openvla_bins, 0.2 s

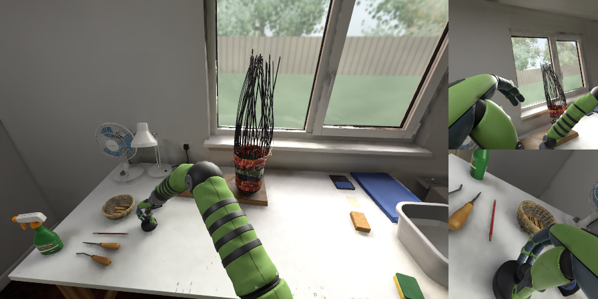R -374 356 995, -4 86 51, -91 -25 35, 58, tips 14 5 146, 24 77 144, 7 77 144. L -560 78 435, 64 42 64, -24 90 -36, 118, tips 15 27 141, 23 -110 144, 6 -110 144. Head -40 29. Camera 840, 0 -87 -49

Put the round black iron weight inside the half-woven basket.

128 128 128 128 128 128 122 128 130 128 128 127 128 128 127 128 128 128 128 128 128 128 255 128 128 128 128 128 128 128 128 128 128 128
